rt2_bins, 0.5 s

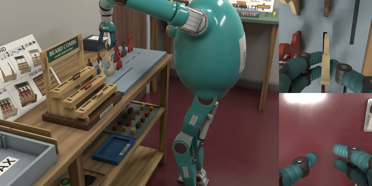R 19 -390 492, 2 -2 -100, 0 100 -2, 21, tips 0 -20 146, 12 18 146, -12 18 146. L 489 167 999, 1 0 -100, 100 -1 1, 2, tips 0 10 144, 12 -9 146, -12 -9 146. Base. Camera -377 1788 1586, 35 -83 -43, -92 -38 -1

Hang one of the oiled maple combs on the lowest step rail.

0 128 128 128 128 128 128 212 128 128 128 128 128 128 128 128 128 103 174 197 131 124 128 255 128 128 128 128 128 128 128 128 128 128 128 128
